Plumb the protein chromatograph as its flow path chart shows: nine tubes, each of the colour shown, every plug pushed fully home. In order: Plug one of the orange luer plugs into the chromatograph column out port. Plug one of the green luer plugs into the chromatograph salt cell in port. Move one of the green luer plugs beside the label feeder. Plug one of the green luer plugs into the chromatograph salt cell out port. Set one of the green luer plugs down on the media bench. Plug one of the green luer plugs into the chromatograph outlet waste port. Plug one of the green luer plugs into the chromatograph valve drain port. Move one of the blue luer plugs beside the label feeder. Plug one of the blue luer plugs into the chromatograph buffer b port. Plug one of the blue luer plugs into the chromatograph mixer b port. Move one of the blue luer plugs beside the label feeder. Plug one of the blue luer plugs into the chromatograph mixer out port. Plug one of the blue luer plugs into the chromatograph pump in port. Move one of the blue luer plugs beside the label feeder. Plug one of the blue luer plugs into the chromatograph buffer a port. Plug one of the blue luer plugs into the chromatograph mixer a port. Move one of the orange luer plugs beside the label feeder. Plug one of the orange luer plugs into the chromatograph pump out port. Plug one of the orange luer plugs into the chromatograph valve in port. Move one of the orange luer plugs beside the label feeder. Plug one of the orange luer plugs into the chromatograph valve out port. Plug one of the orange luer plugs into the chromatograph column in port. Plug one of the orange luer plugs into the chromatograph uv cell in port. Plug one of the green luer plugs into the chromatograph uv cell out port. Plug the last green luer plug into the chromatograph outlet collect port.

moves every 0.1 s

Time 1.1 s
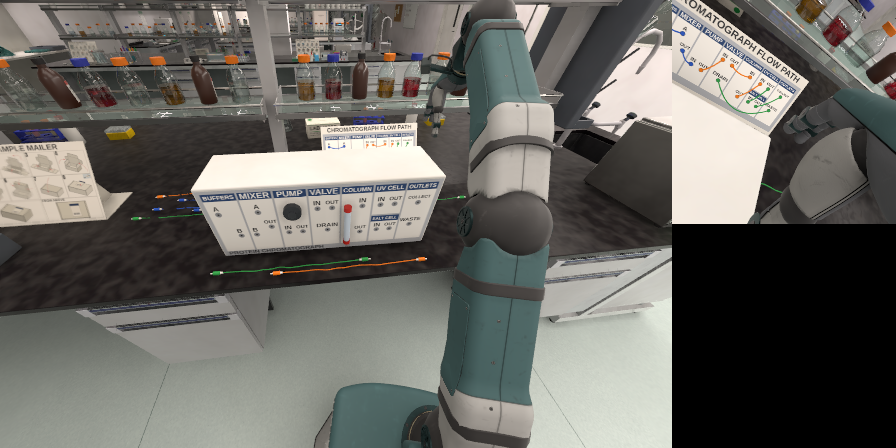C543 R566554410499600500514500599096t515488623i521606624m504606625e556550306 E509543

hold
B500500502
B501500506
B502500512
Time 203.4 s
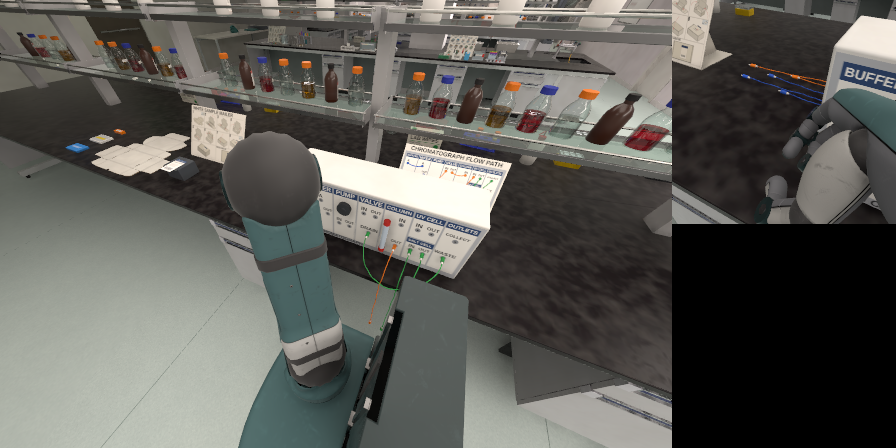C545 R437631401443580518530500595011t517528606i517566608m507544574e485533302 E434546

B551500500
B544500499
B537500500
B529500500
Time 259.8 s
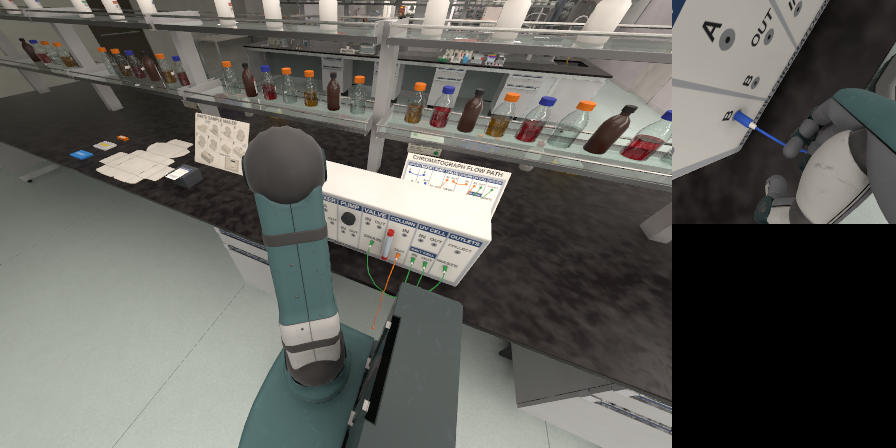C545 R463650402442547566560580496011t518528607i517566607m507543574e486537313 E434546

R477474487506483494500
R480481492506483493500
R483486495506483492500
R484490497506484492500
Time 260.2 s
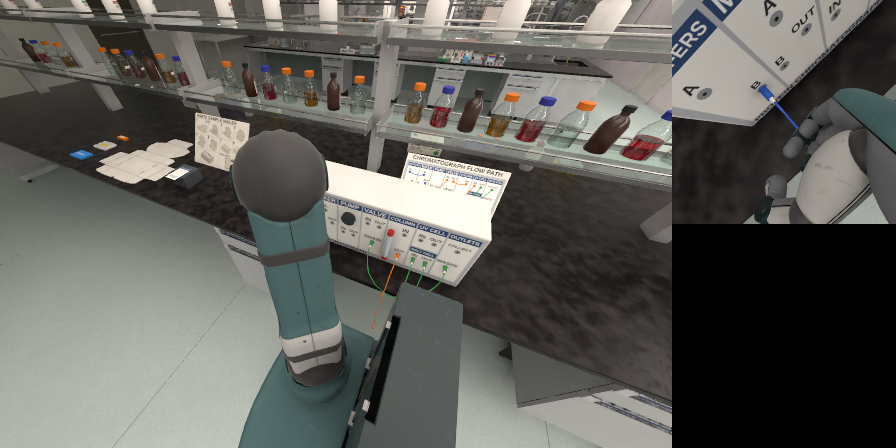C545 R456643398432548555566572519011t518528607i517566607m507543574e487534303 E434546

R486492498506484492500
R487494499507484492500
R488495500507485492500
R488497501507485491500
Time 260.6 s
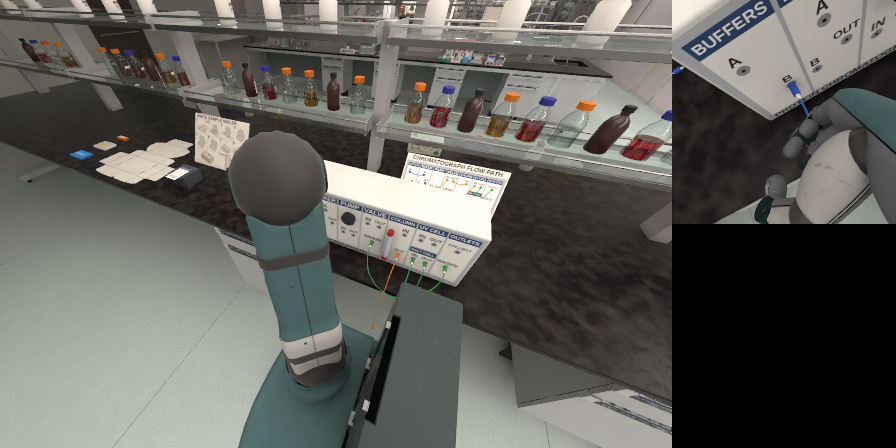C545 R451641397427552545568563538011t518528607i517566607m507543574e486533302 E434546

R489498502507485491500
R490498502507485491500
R490499502507485490500
R490499503508485490500
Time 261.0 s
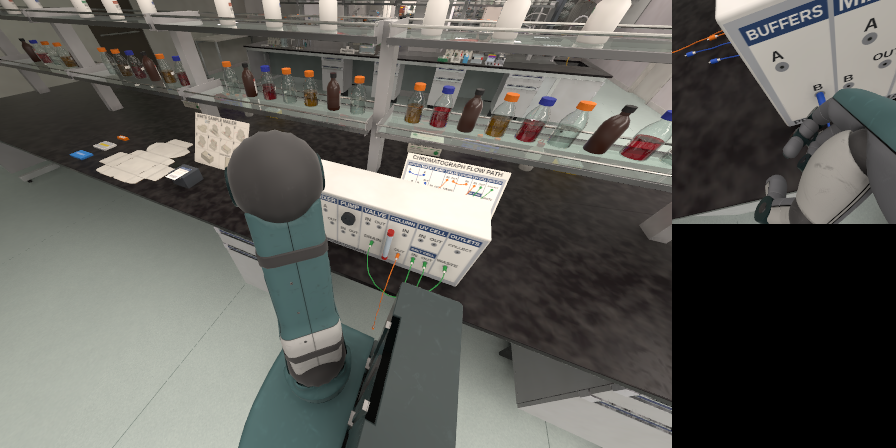C545 R446640398426559532564546562011t518528607i517566607m507543574e486534303 E434546

R490500503508486490500
R491501503507486490500
R491501502507486490500
R490500502508486490500
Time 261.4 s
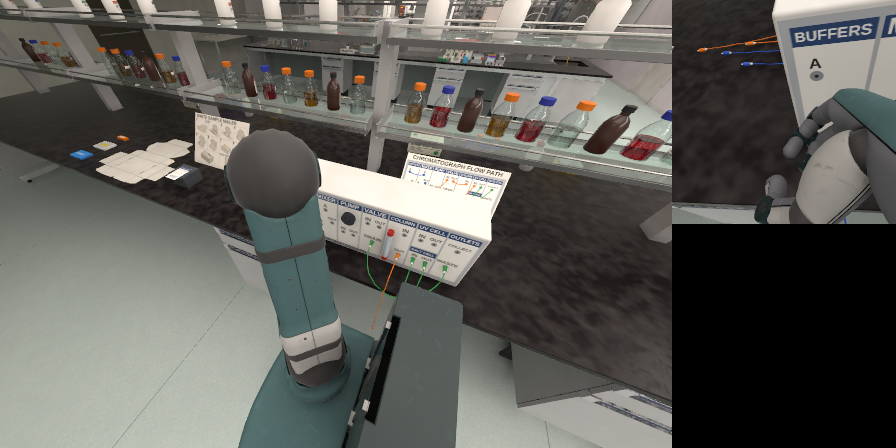C545 R443641399430567524555529578011t518528607i517566607m507543574e485534305 E434546

R490499503508486490500
R490500503508487490500
R490500503508487490500
R491501502507487490500
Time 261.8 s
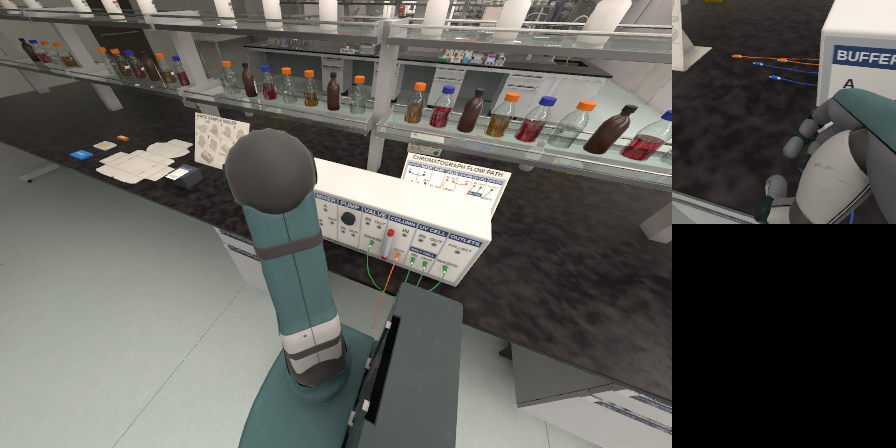C545 R439641400437575519541511590011t518528607i517566607m507543574e483535307 E434546

R491500502507488491500
R492500501506491492500
R494500501505493494500
hold
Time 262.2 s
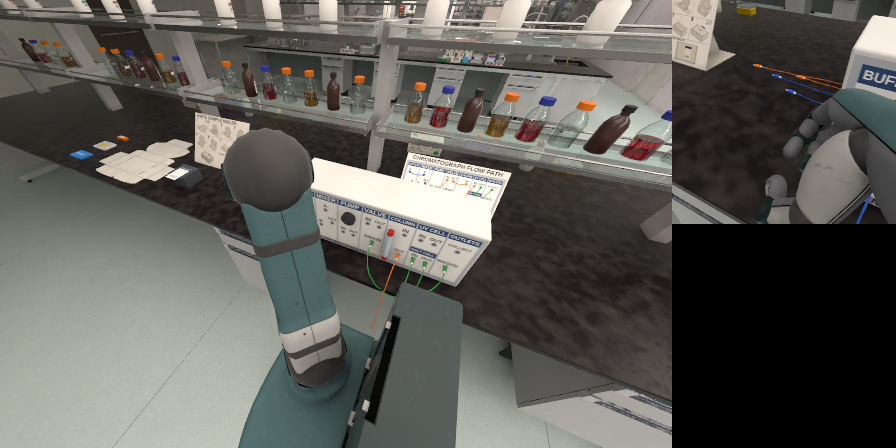C545 R436641400442580518530500596011t518528607i517566607m507543574e482535308 E434546

hold
R500500500500500500500
hold
B499500500
B493500500
B485500500
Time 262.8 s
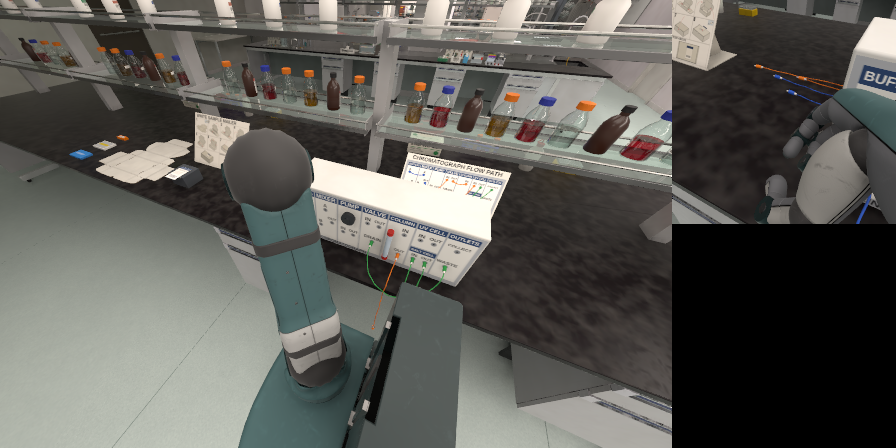C545 R436642400443580518529500596011t518528607i517566607m507543574e483536308 E434546

R501499499 B483500500
R501499499
hold
hold
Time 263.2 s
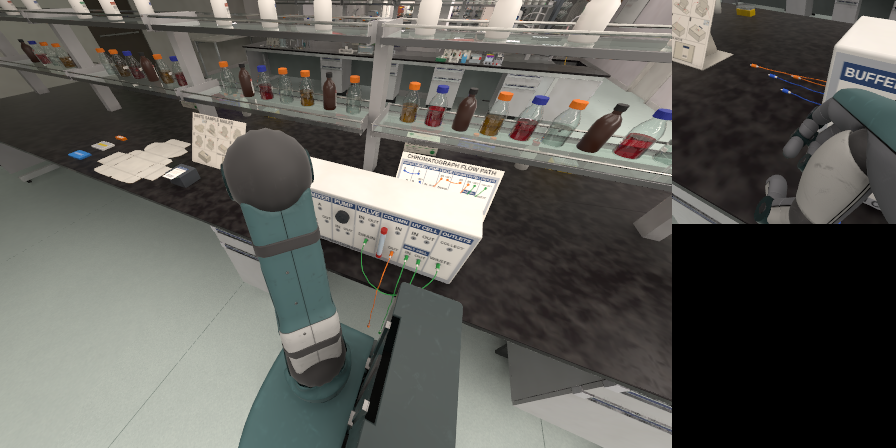C545 R436641400442580518529500596011t518528607i517566607m507543574e482535308 E434546

hold
hold
hold
hold
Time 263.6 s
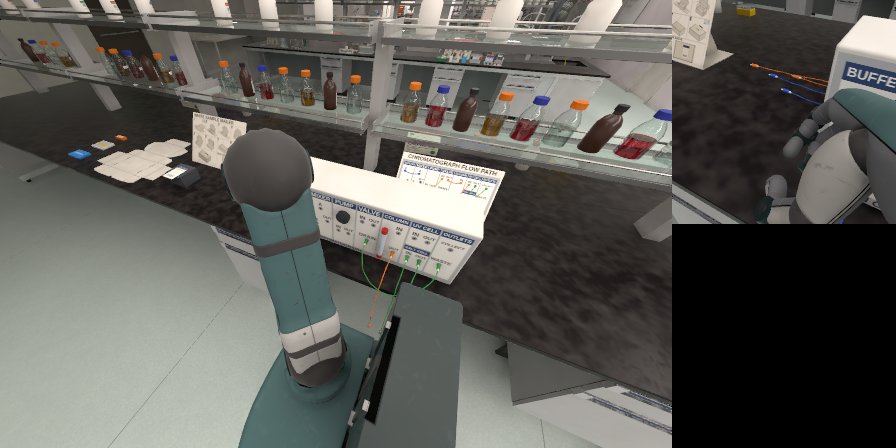C545 R436641400442580518529500596011t518528607i517566607m507543574e482535308 E434546

R500508496502496496500
R499517491505491491500
R497525487507487487500
R497530485509484485500
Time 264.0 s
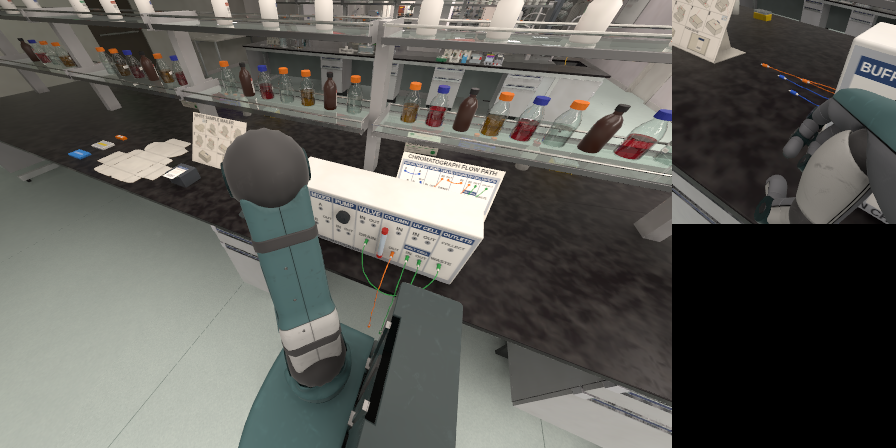C545 R436648397450585516517491598011t518528607i517566607m507543574e480537311 E434546

R497533483510482484500
R496534482511482483500
R496535481511481482500
R497536481511482482500t500497500i500503501
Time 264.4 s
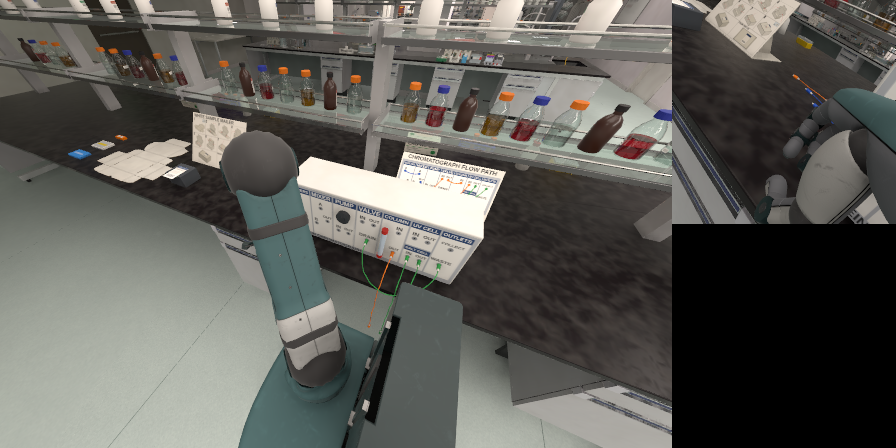C545 R436663390468593520487475596011t518528607i517566607m507543574e475541320 E434546

R498538483511482483500
R499541484511483483500i500502500
R500545485512483482500
R502548487513483482500
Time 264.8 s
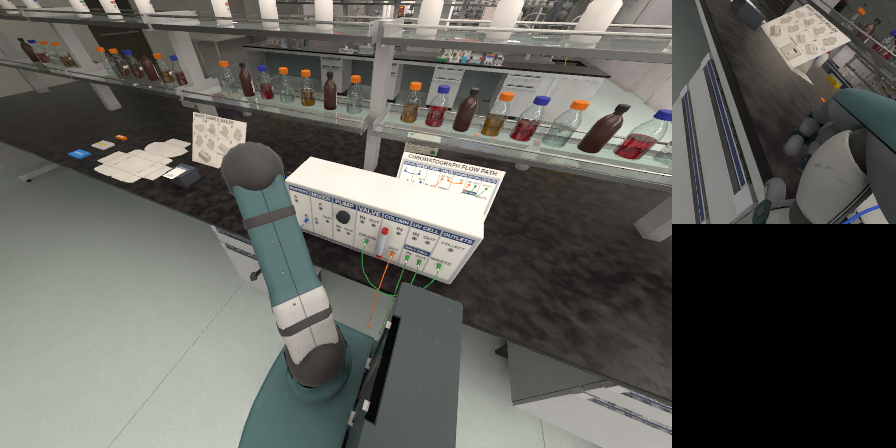C545 R436680383486594530455467583015t518526607i517568608m507544574e466553334 E434546

R504550490512485483500
R506551492511487484500
R508552493511488484500
R509552495511488484500
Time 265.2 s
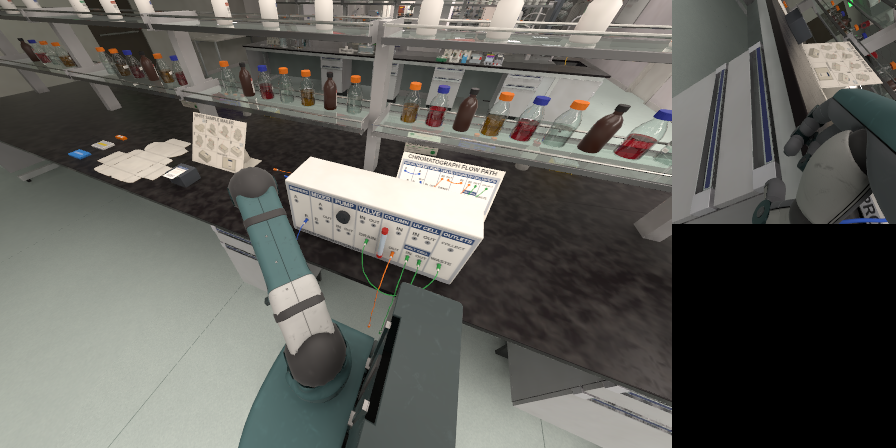C545 R440702380501589545431468565015t518526607i517568607m507544574e457575349 E434546

R509552495511489484500
R509552495511489485500
R510552495511490485500
R510553496511490484500
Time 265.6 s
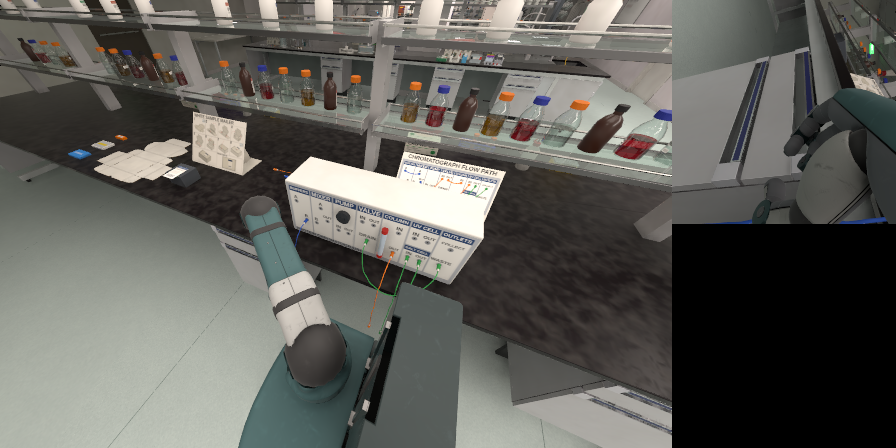C545 R444724379512579560416477548015t518526607i517568607m507544574e452602358 E434546

R510553496511490484500
R510552495511490484500
R510552496511491485500
R510551498510492486500
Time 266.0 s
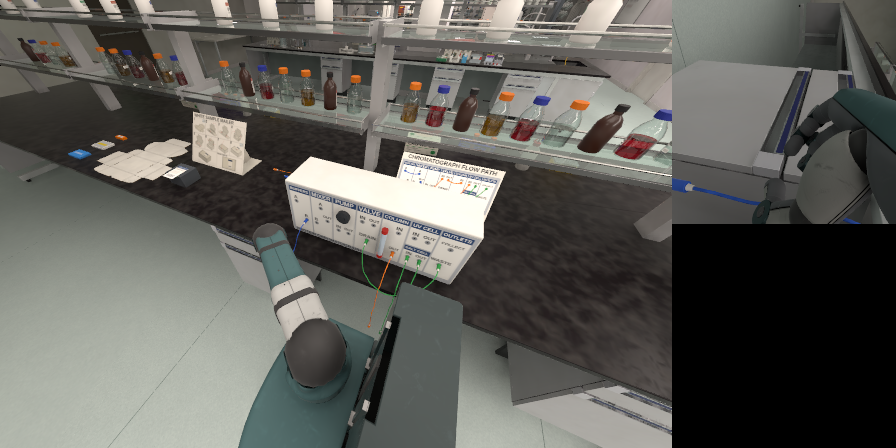C545 R449746378520564575406491532015t518526607i517568607m507544574e453629359 E434546

R511548502507496489500
R511542505504499493500
R508532507501501496500
R505521506
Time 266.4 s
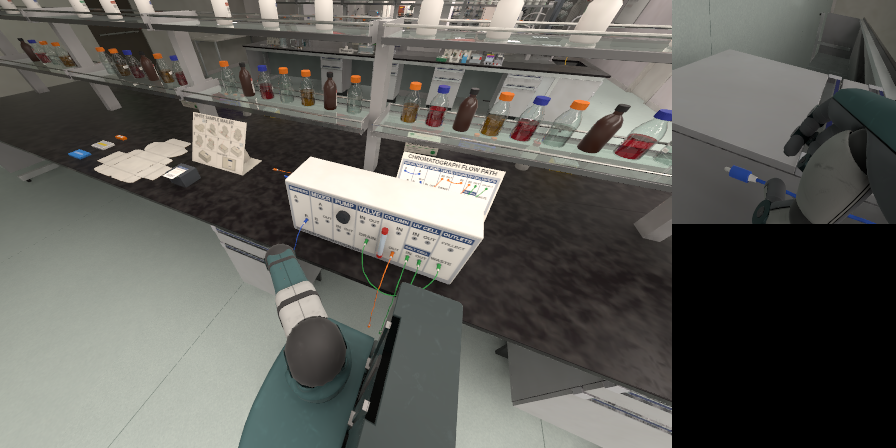C545 R453764380524555580404500529015t518526607i517568607m507544574e458647356 E434546

R503511504500501500500
hold
hold
hold
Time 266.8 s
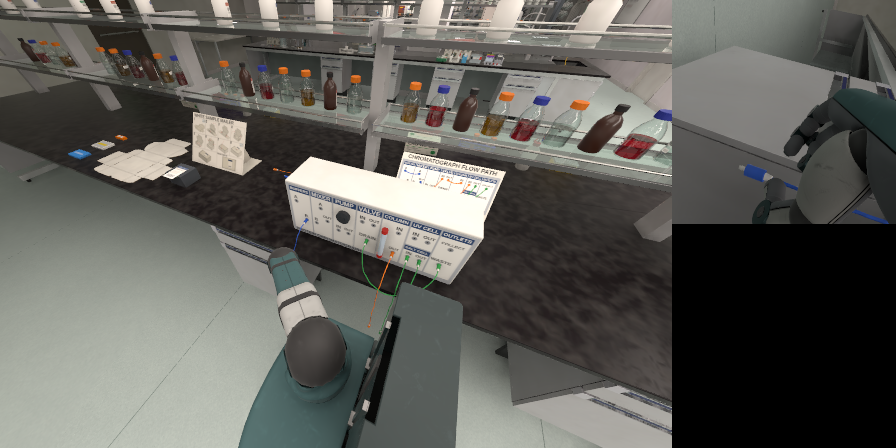C545 R454766381525555580405500530015t518526607i517568607m507544574e459649355 E434546

R500500500
R500505500e500504500
R500512500e500512500
R500518500e500517501
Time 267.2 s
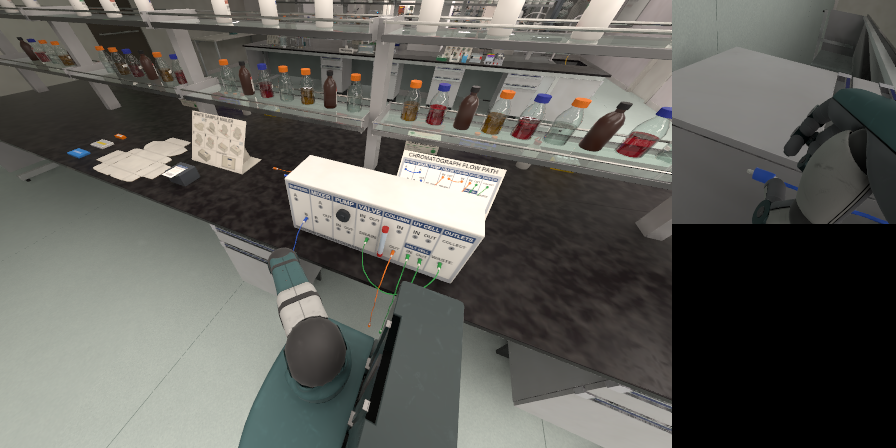C545 R454767381525555580405500530015t518526607i517568607m507544574e459648355 E434546

R500517500e500517501
R500510500e500510501
hold
hold
hold
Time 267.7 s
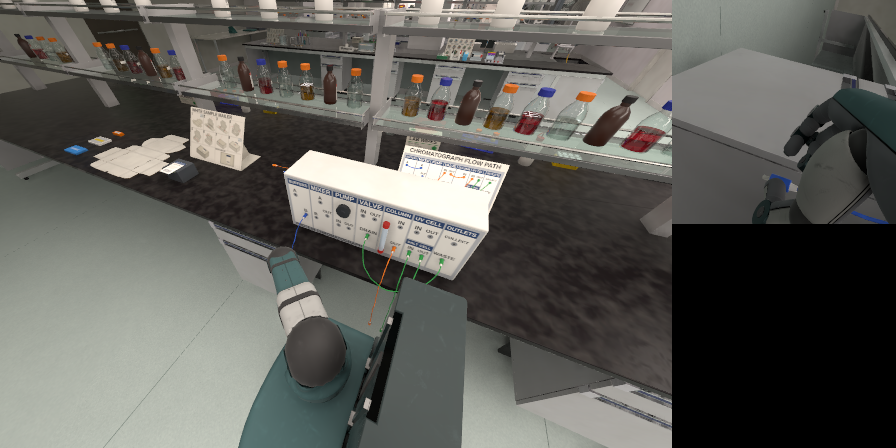C545 R454766381525555580405500530015t518526607i517568607m507544574e459649355 E434546

hold
hold
R498500508501500500500
R497499516503500500500
R497499521504501500500
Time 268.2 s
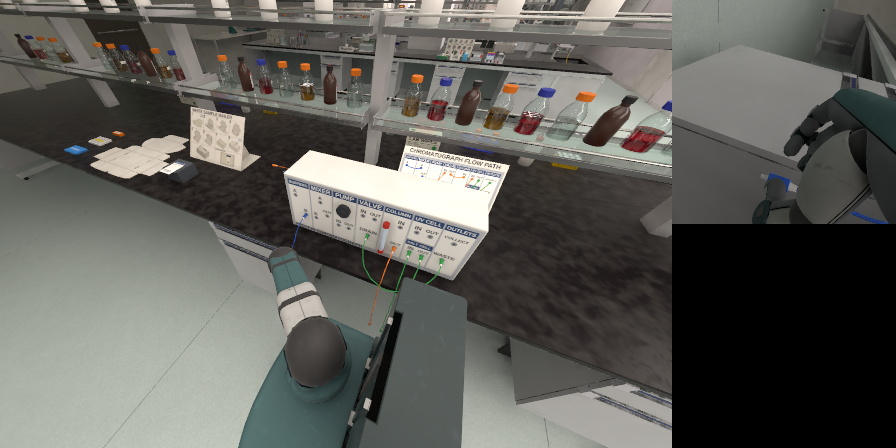C545 R453766385525553581405500530015t518526607i517568607m507544574e459649356 E434546

R499499522503501500500
R501498521502502499500
R502498518501502500500t500502500
R503499513500502500500t500504499i500497499
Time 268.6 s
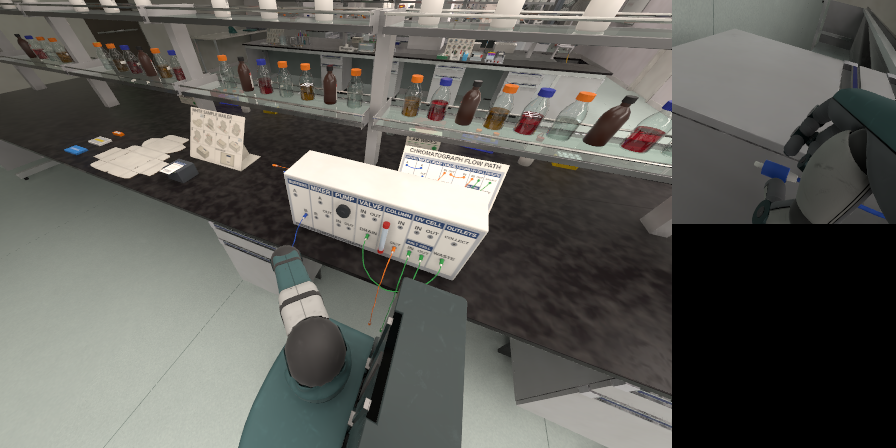C545 R453765393527550582405499532015t518526607i517568607m507544574e461648357 E434546

R503500509t500502500i500497500
R502500505500501500500t500503499i501496499m500500499
Rt500499500i500500501m499500500
Rt500503499i500497499m500500499
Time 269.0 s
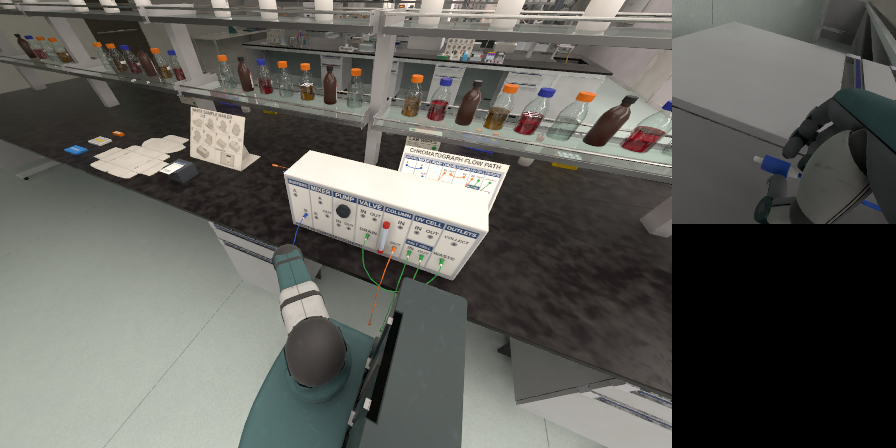C545 R454765396528550581406499534010t518529606i518565607m506544573e462648357 E434546

Rt500502501i500496501m500500501
Rt500503501m500500501
Rt500503501i500496501
Rt500503500i501495500
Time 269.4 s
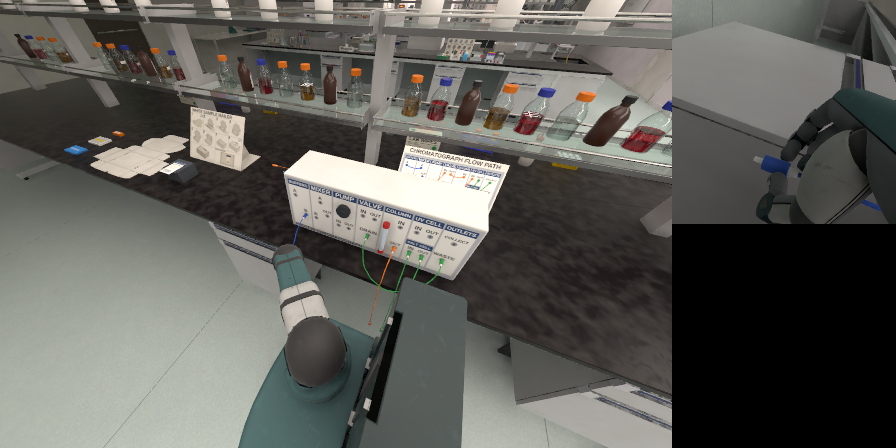C545 R454765396528550582406499534005t518531607i518561608m506543574e462648357 E434546

Rt500503500i501495500
Rt500503500i501495500
Rt500502498i500496498
Rt501509494i502490494m500500497
